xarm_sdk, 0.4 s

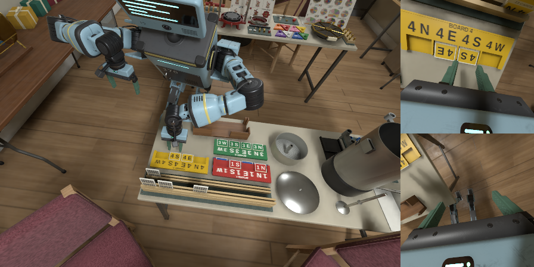R 409 -140 242, 0 0 -100, 0 -100 0, 110. L 534 143 63, 15 3 -99, 19 -98 0, 42. Base. Camera 923 343 833, -55 -12 -83, -30 95 6
right.set_servo_cartesian([408.7, -140.4, 242.5, -180.0, 0.0, 0.0])
right.set_gripper_position(850)
left.set_servo_cartesian([533.7, 142.8, 62.5, -180.0, -8.8, 10.9])
left.set_gripper_position(325)
base.move(0.0, 0.0, 0.0)

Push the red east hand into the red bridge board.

right.set_servo_cartesian([408.8, -140.4, 242.4, -180.0, 0.0, 0.0])
left.set_servo_cartesian([597.8, 156.1, 114.5, -179.9, -36.2, 10.9])
left.set_gripper_position(479)
